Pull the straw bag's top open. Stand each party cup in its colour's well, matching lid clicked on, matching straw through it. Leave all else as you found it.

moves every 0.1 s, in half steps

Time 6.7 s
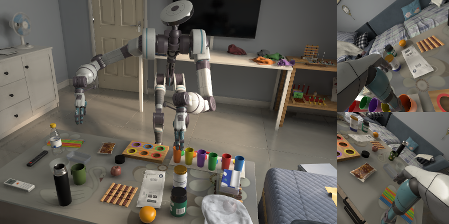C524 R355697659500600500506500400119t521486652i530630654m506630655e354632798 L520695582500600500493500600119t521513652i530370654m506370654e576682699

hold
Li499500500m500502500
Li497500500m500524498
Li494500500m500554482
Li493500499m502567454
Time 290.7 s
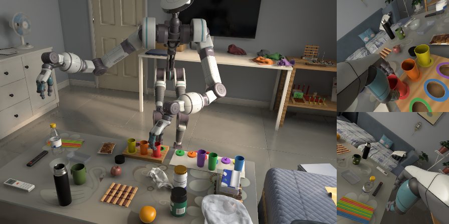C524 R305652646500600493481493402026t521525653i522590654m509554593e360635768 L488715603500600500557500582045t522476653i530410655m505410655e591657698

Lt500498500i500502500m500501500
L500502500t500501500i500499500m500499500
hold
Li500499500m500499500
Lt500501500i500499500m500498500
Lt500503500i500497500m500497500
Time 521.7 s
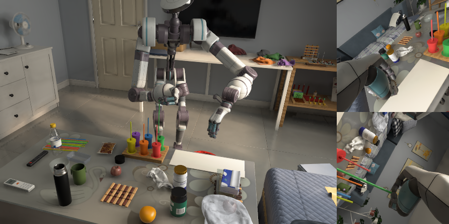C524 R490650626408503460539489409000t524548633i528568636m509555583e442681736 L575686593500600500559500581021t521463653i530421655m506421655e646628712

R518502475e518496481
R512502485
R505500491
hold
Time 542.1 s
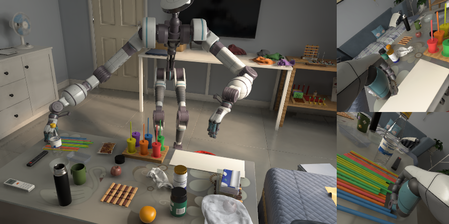C524 R303741643500600493482493402000t524546633i527570635m509554592e370647755 L575686593500600500559500581021t521463653i530421655m506421655e646628712

Ri501495500
Rt500504500i501495500
Rt500501499i500499499
Rt500502498i500498498m500500496
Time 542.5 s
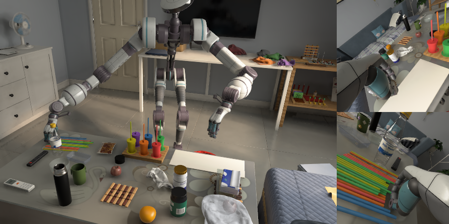C524 R303741643500600493482493402000t524548633i527568636m509554592e370647755 L575686593500600500559500581021t521463653i530421655m506421655e646628712

hold
R500504500t501501499m500500496
R500500500m500500496
R499496497
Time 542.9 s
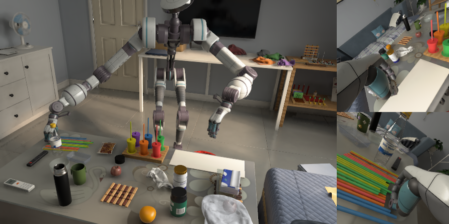C524 R303741643500600493482493402000t524548633i527568635m509555587e370647755 L575686593500600500559500581021t521463653i530421655m506421655e646628712

R495490496m500500496
R494484493
R496480494
R498476493m500500499
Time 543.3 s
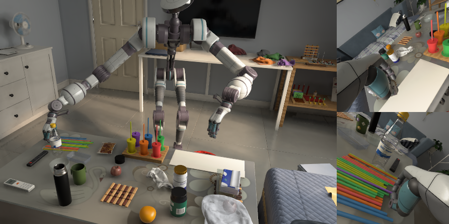C524 R302737642500600493482493402000t524548633i527568635m509555584e369646755 L575686593500600500559500581021t521463653i530421655m506421655e646628712

R501468496
R506458496
R510448497
R515438499
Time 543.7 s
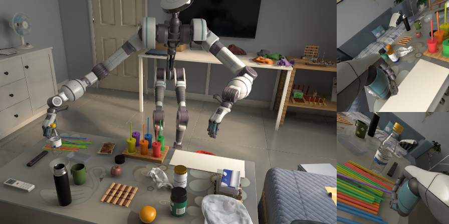C524 R304728641499600493482493402000t525548633i527568635m509555583e366643760 L575686593500600500559500581021t521463653i530421655m506421655e646628712

R520434499
R518436498e476470536
R516446497
R511464500
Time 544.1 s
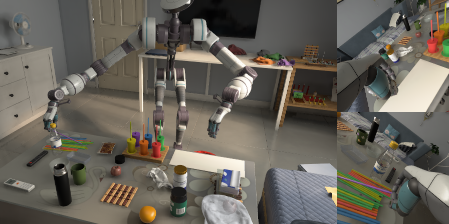C524 R308715641499600493482493402000t525548633i527568635m509555583e361637767 L575686593500600500559500581021t521463653i530421655m506421655e646629712

R507478498
R504492501
hold
hold
hold
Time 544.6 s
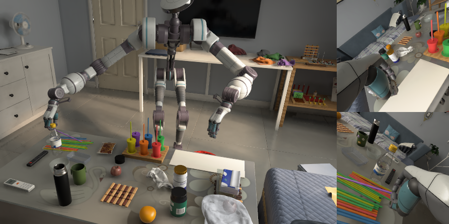C524 R308713641500600493482493402000t525548633i527568635m509555583e361636769 L575686593500600500559500581021t521463653i530421655m506421655e646629712

R505494498497498501500
R513486499496494505500
R522474500495488509500
R530464500492484510500
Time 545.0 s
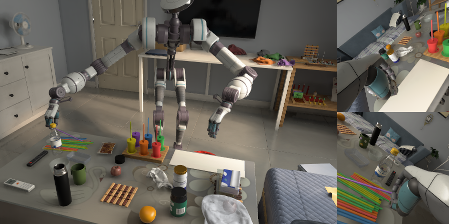C524 R311710641497600491487490401000t525548633i527568635m509555583e360636772 L575686593500600500559500581021t521463653i530421655m506421655e646629712

R539454499489480513500
R547446500488476515500
R553440501486472516500
R554436499485472518500
